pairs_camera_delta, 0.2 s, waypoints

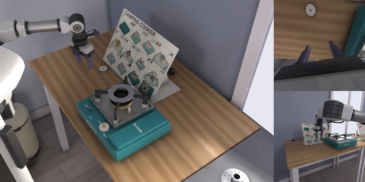R -246 -132 1517, 3 69 72, 77 44 -46, 63. Base. Camera 1089, -1 -72 -70

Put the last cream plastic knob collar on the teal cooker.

position x=+34 y=-30 z=+35 rotation rx=-0.5 ry=-0.7 rz=+0.7 | base forward=+0 left=+0 turn_left=+0.0
